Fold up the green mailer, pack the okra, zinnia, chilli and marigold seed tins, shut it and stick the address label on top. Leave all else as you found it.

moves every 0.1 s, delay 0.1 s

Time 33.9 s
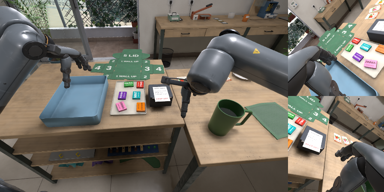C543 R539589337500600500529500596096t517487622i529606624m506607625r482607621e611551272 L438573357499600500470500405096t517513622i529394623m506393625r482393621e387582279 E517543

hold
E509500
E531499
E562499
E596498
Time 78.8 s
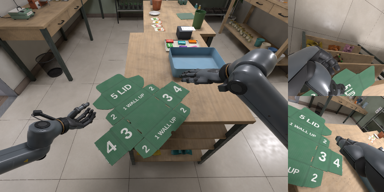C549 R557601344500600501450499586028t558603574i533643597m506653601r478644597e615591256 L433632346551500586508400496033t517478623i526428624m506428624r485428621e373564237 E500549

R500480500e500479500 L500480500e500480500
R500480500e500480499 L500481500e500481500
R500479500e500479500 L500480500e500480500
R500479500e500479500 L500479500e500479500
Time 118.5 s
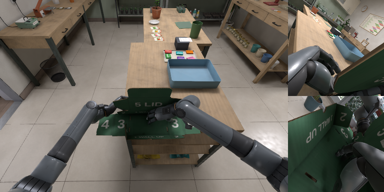C549 R524662346498597524400498501096t515487621i529608622m506608624r482607621e601604268 L487649363596526490489500401003t520455618i525439622m506432622r485429621e420619259 E500549

Ri499488503 L510509494t497520506i501493503m500501502
Rt506505501i499486504 L509509495t497519506i500495503m500499502r500502500
Ri498485504 L509508495t497516504i500496502m500501501r500502500
Rt507505501i498484504r500502499 L509508495t498506501i500501500r500502500
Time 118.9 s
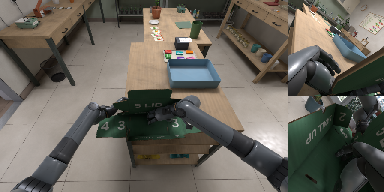C549 R523662346497597524400497499096t514487621i529606623m506608624r482606622e601604268 L488650362596526489489500401015t519465623i525435625m506433624r486432621e421619259 E500549

Rt508504502 L508507496t498502500m500503500r500503500
L507506497
Rt508504501 L506506498t497502500i500501500m500502500
Rt508504501r500503499 L506506498t497503500r500501500
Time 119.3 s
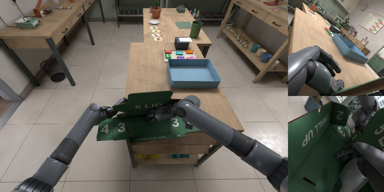C549 R523662346496597524400496499096t515487621i529602624m506608624r482606621e601604268 L490651361596526489489500401016t518469624i525436625m506435625r486435621e421619258 E500549

hold
Rt509504501r500504499
Lt497504500
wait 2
Rt509504501r500502498 Lt497505500
Rt510504501
hold
Lt498505501
Ri499488503r500505499
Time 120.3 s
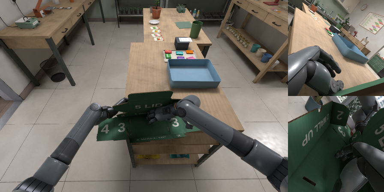C549 R523662346496597524400496498096t516488621i529603624m506608624r482605621e601604268 L490651361596526489488500401017t516470624i525436625m506437625r486436621e421619258 E500549

hold
Rt510503501
hold
Rt511503501
Lt498504500
hold
hold
Rr500502499
hold
hold
Rr500502498 Lt498505500
Rt511503501
hold
hold
Rt512503501
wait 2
Rr500505499
hold
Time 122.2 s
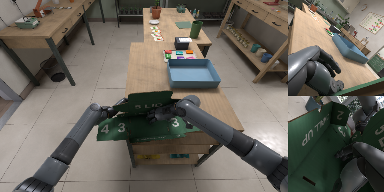C549 R523662346496597524400497498096t517488621i529602625m506608624r482607621e601604268 L490651361596526489489500401017t517470624i525436625m506437625r486436621e421619258 E500549

hold
hold
hold
hold
Rr500502499
hold
hold
Rr500501499
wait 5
Rr500503499
hold
hold
Rr500503499
L504506497t498506500i500499500m500499500r500499500
L499505497501495500500t499509500i500497500m500497500r500497500
L492505498501492501500t499508500i500499500m500499500r500499500
Rt510503500 L485505499501490501500t498512500i500495500m500495500r500495500
L481504500502490502500t498509500i500499500m500499500r500499500
